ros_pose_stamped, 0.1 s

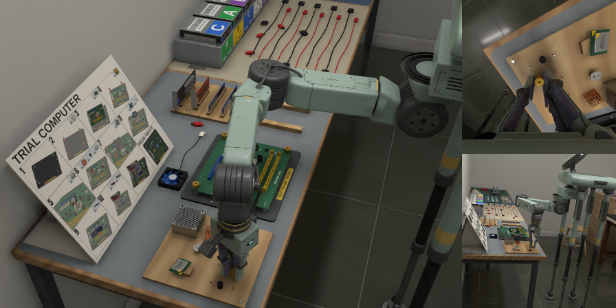R 527 451 34, 0 0 -100, 90 -43 0, 15. Base. Camera 302 1089 936, 26 -71 -65, -94 -33 -1
pose: {position: {x: 0.5274, y: 0.4507, z: 0.0339}, orientation: {x: 0.847, y: 0.532, z: 0.001, w: 0.001}}
gripper: {position: 0.0151}
base: {forward: 0.0000, left: 0.0000, turn_left: 0.000}

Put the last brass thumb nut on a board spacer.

pose: {position: {x: 0.5274, y: 0.4476, z: 0.0529}, orientation: {x: 0.832, y: 0.554, z: 0.001, w: 0.001}}
gripper: {position: 0.0002}
base: {forward: -0.0001, left: 0.0002, turn_left: 0.000}
